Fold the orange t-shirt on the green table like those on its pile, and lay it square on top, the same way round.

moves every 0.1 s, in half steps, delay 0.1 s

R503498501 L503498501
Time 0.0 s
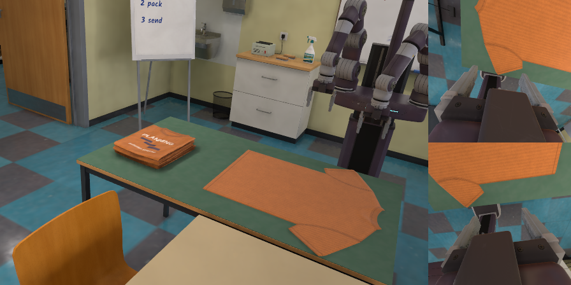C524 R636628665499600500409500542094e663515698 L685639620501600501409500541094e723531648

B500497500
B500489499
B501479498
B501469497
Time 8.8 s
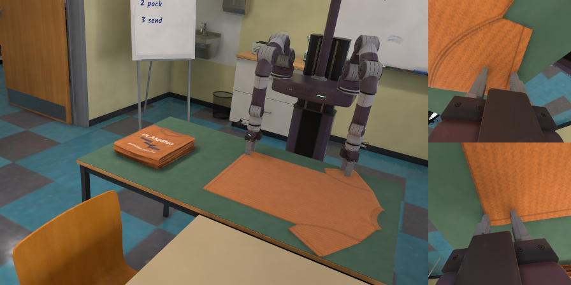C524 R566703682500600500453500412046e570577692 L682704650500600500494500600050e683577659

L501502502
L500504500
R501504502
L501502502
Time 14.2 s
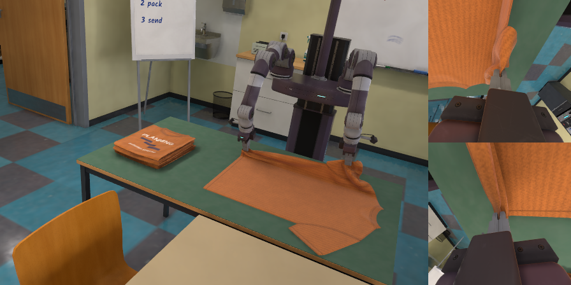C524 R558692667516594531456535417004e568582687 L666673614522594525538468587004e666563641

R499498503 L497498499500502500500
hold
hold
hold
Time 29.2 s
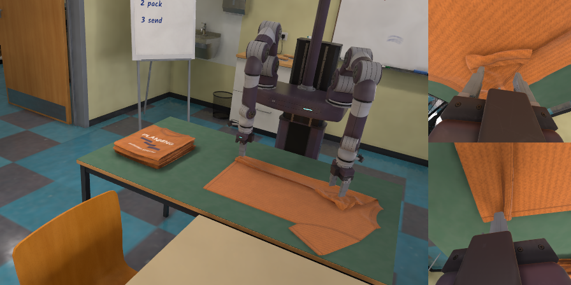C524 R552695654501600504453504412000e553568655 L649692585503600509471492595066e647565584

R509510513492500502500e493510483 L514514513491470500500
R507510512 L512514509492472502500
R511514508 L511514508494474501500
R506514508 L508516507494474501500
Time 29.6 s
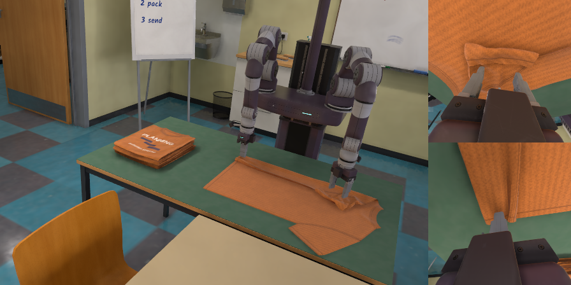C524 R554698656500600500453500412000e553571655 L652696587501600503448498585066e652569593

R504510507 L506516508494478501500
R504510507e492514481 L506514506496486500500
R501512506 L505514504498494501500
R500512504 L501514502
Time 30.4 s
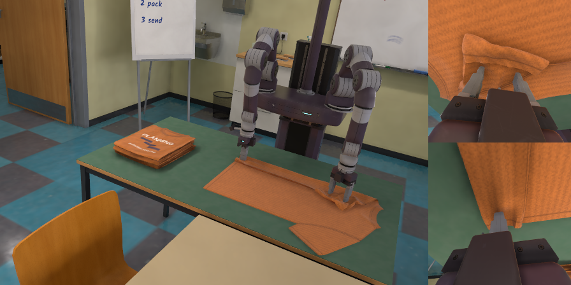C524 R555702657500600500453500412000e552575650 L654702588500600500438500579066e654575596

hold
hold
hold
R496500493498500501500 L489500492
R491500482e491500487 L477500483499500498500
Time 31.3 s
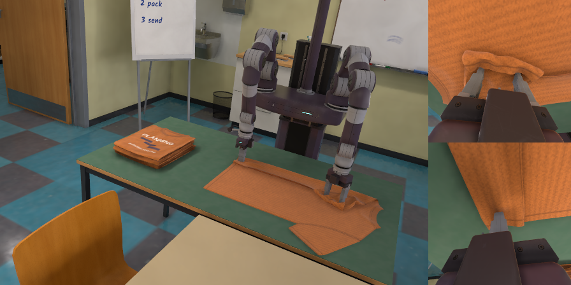C524 R552702652500600500453500412000e550575647 L647702583501600500438501579066e649575594

R488498477 L468500479
R489498479 L468498479
R489500479 L470498478
R489500479 L471498479e475498470
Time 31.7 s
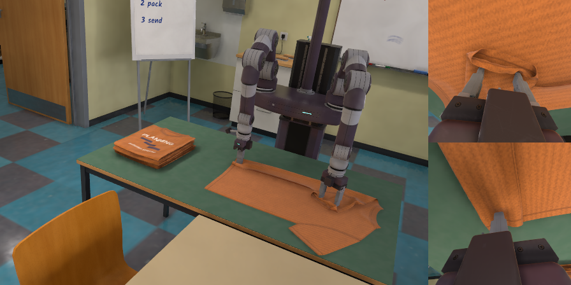C524 R549702646500600500453500412000e549575646 L639702577501600500438501579066e641576588

R490498481e498500496 L473498480e476498468
R490498481e501500502 L474500482e477500474
R491500484e496502497 L475500484e488502491
R493498488 L476496485
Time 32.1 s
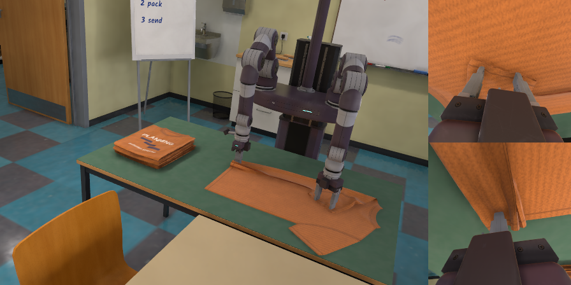C524 R547702642500600500453500412000e548575646 L634702572501600500438500579066e637576584

R494498489 L479496486
R494498489 L482498487
R494498489 L484498488
R495498491 L485496490
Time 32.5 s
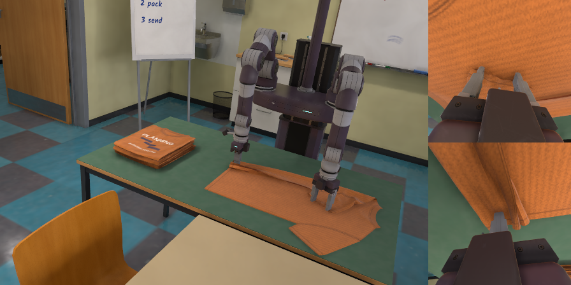C524 R545702639500600500453500412000e548575644 L629702569501600500439501579066e634576583

R496500493e494500494 L489498492
R496498493e494498494 L489496492
R494486489e495488496 L485484490e496500502
R491476482 L482472487
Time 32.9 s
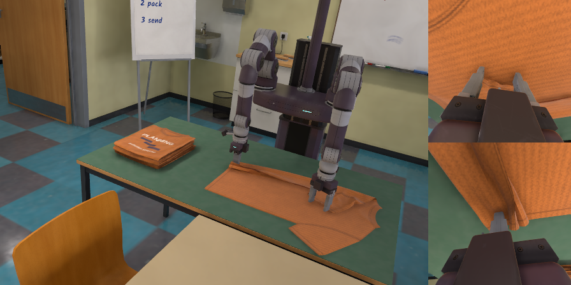C524 R544702637500600500453500412000e547575643 L627701567501600500439501579066e632576583

R489470479 L479464486
R488466477 L478462485
R488468477 L478464485
R490474481 L482468487
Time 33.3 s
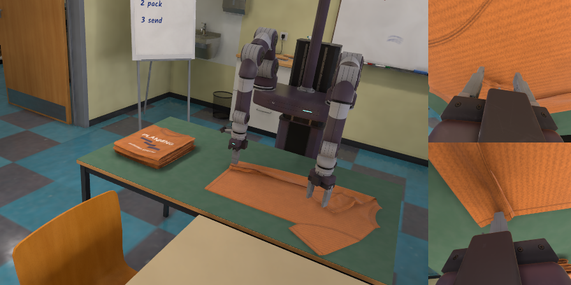C524 R541694632500600499453499412000e547568643 L621693563501600499439501579066e630570586

R493484490 L490480494
R497494499
Re481494460 L501498502
Re481494460
Re481494460
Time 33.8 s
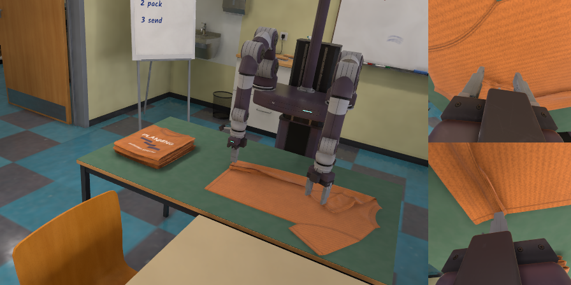C524 R540692630500600500453499412000e547566643 L620691562501600500439501579066e629568586

Re481494460
R501498502
hold
R504498507
R507498517
R511500526
R514502534
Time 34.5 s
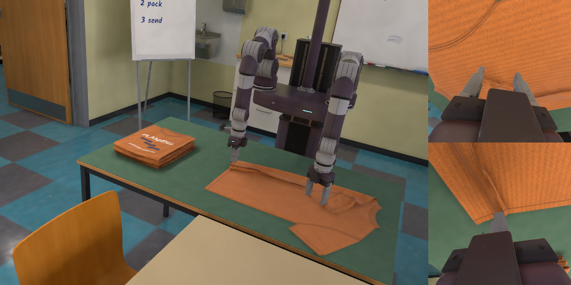C524 R541692632500600500453499412000e547566644 L620691562501600500439501579066e629568586

R515506533
R515510533e496508497 Le501502502
R514514531
R511520526
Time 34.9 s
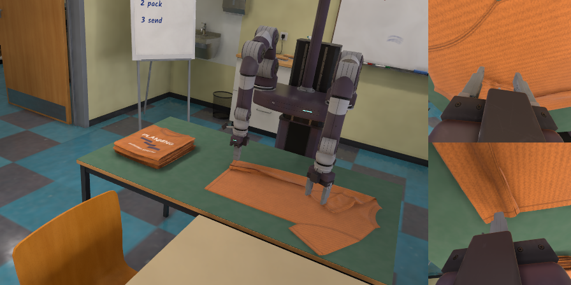C524 R544694639500600499453499412000e547568645 L620691562501600500439501579066e629568586

R509522520 L501500502
R506522515499500498500
R503522510e494524492
R503518505e494520489
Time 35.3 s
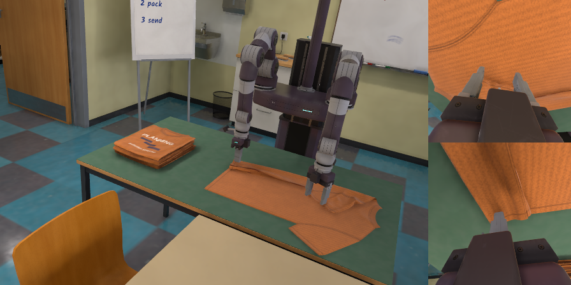C524 R546699643500600500453500412000e546572644 L620691562501600500439501579066e629568586

R502512504
hold
R501500502
hold
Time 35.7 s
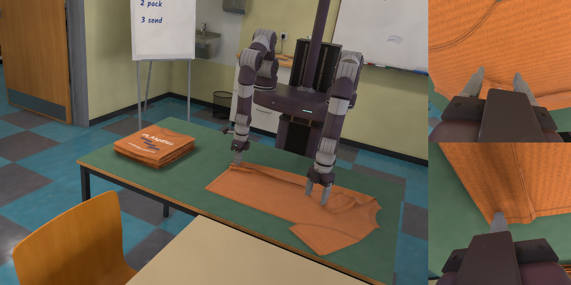C524 R546702643500600499453500412000e546575643 L620691562501600500439501579066e629568586

hold
hold
hold
R500498500
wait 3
R501500502
hold
R501502502
hold
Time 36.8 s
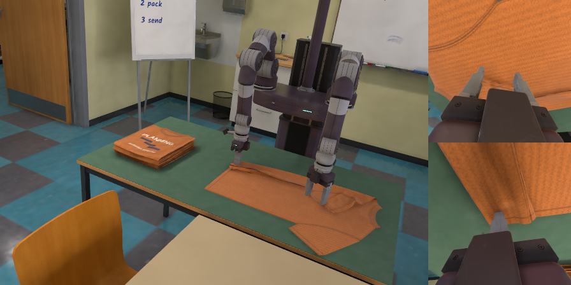C524 R546702643500600499453500412000e546575643 L620691562501600500439501579066e629569586

hold
R501500502
hold
R503502505
R506502511
R507500512
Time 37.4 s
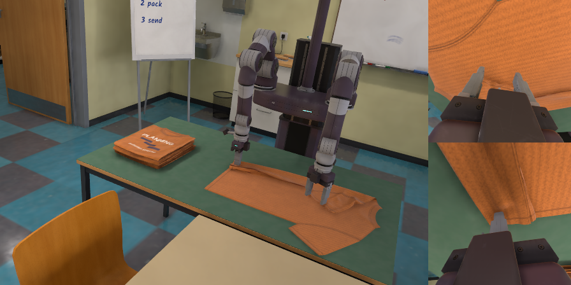C524 R547703643500600499453500412000e546575643 L620691562501600500439501579066e629569586

R507500512
R505500513
R506500515
R509500516
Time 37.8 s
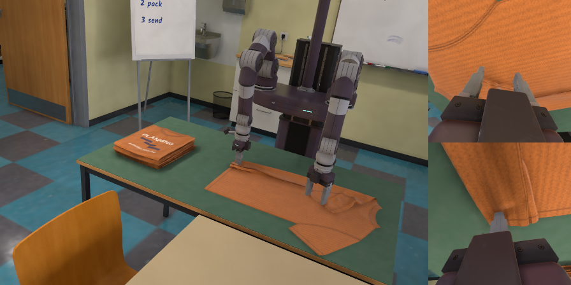C524 R548703646500600499453499412000e546576643 L620691562501600500439501579066e629569586

R509500518
R509500518
R508500519
R508500519
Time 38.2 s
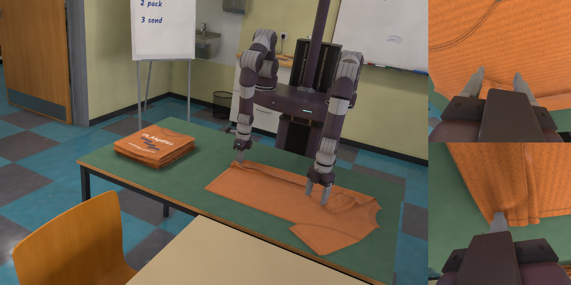C524 R550703650500600499453500412000e547576644 L620691562501600500439501579066e629569586

R510502519
R510500519
R509500520
R509502520
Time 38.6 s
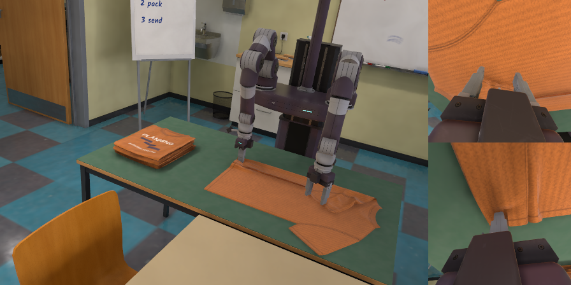C524 R552703653500600499453499412000e547576644 L620691562501600500439501579066e629569586

R509500518
R509500516
R509502516
R509500516
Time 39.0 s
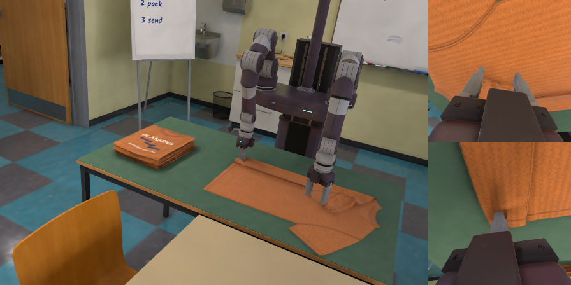C524 R554703657500600499453499412000e548577645 L620691562501600500439501579066e629569586

R507500517
R505502513
R506500511
R507500512
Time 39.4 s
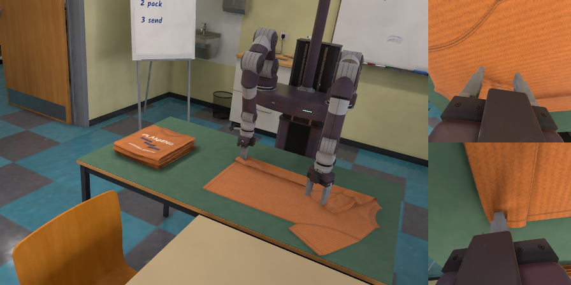C524 R555703659500600499453499412000e548578646 L620691562501600500439501579066e629569586

hold
hold
hold
hold
R501492502 L501494502500506500470
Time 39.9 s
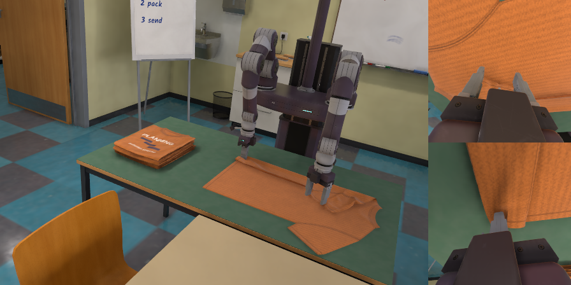C524 R556703661500600499453499412000e548578646 L620691562501600500439501579066e629569586

R501482502 L501488502499514498500
R500476500 L500486500500520496500
R500474500 L499486498500522496500
R499472498 L500484496498524496500
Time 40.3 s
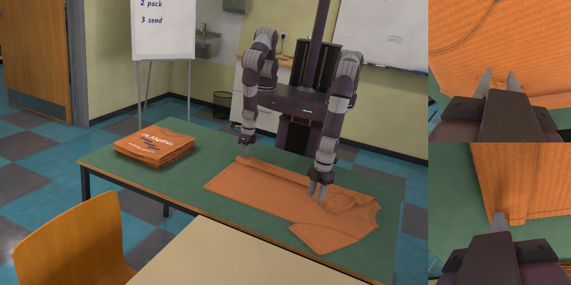C524 R556699661500600499453499412000e549573646 L620689561502600499448502585036e629567587

R497470495500498500532 L500484496498524496500
R496470493 L499484494500524496500
R496468493 L500484491500526496500
R495468491 L498482488500528496500
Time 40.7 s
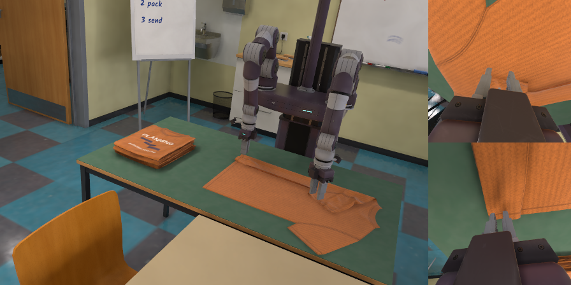C524 R555693659500600499454499411030e549568647 L620686560505600498463503593036e628565588

R493468488 L497482486499530494500
R491468482 L496482484497530495500
R489468479 L494482480497530495500
R486468474 L492482477499532494500
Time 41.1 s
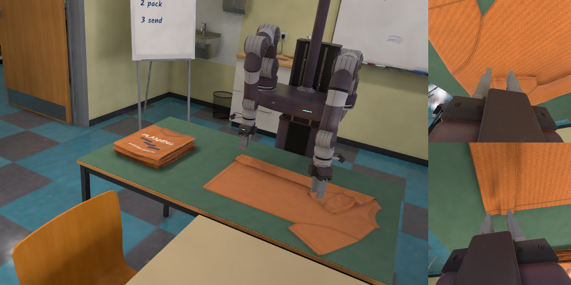C524 R553686656500600499454500411032e550560649 L619683557508600496484505599036e627563588

R484470470 L494484476499532494500
R481472465 L492484472500532496500
R478474459503500501500 L491482471500534496500
R475476454e493478483 L491484466497534495500e498500501
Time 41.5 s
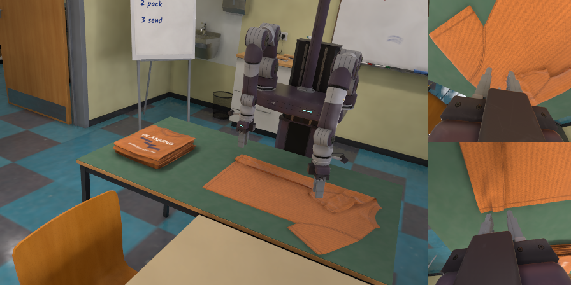C524 R549679648500600500454500411032e550551651 L617679550511599493513505599036e626562588

R475478450500500500500 L490484464497532495500
R471480443 L489484463499532494500
R467482438 L488486461499532494500
R465484435 L486486457497532495500
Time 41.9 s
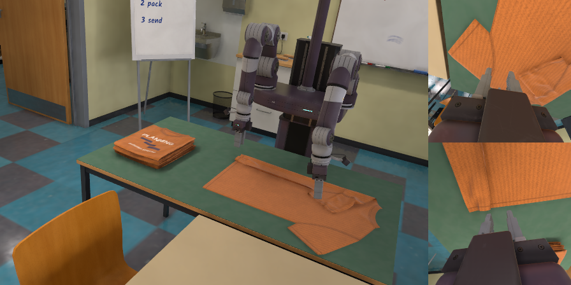C524 R543674636500600500454500411032e548548648 L615675542513599490538505592036e625564587

R464486433 L486486457497532495500
R462488430 L487486455497530495500
R462490425 L487488455498528496500
R461494423 L485488456498528496500
